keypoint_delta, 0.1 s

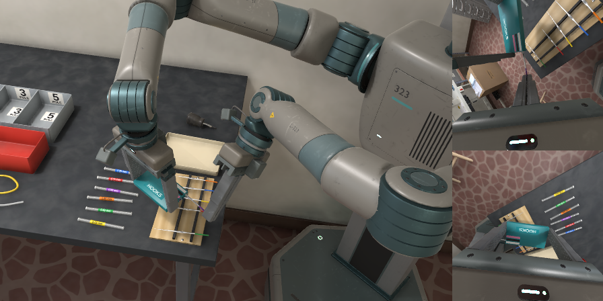R -104 722 633, 9 99 10, -73 0 69, 109. L 20 728 580, -41 84 -35, 55 53 64, 1. Camera 844, 5 68 73, 100 -7 0

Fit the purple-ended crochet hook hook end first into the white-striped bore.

R500500500493499507507500494 L486495513506498491510503497
